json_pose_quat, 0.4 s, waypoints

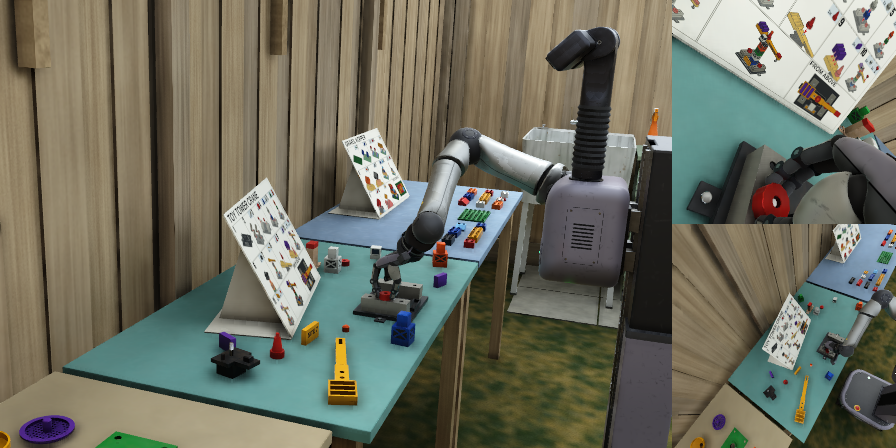R 463 15 55, 1 0 -100, 92 -39 1, 21, tips 9 22 104, 21 54 105, 5 56 106, -8 36 46. Base. Camera 70 1680 651, 29 -93 -25, -95 -31 4
{"arm": {"position": [0.463, 0.015, 0.055], "rotation": [0.002, 0.834, 0.552, 0.002], "gripper": 0.021, "thumb": [0.009, 0.022, 0.104], "index": [0.021, 0.054, 0.105], "middle": [0.005, 0.056, 0.106], "ring": [-0.008, 0.036, 0.046]}, "base": [0.000, 0.000, 0.000]}

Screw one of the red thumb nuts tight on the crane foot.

{"arm": {"position": [0.463, 0.013, 0.057], "rotation": [0.003, 0.836, 0.548, 0.001], "gripper": 0.029, "thumb": [0.009, 0.017, 0.104], "index": [0.022, 0.059, 0.105], "middle": [0.005, 0.061, 0.106]}}
